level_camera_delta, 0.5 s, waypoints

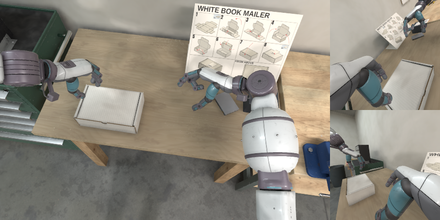R 101 684 424, -62 77 -16, -51 -25 82, 56, tips 22 5 153, 21 108 155, 9 54 93. L -263 666 436, 3 100 4, -63 5 -77, 47, tips 22 -24 153, 30 -92 154, 6 -91 154. Base. Camera 1698, 2 89 46, 100 -2 0

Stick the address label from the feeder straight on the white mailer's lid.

R591480449530528512471t500520500i501478500m500500500 L493500522500542498484t500492500i500508500m500510500 B500500500
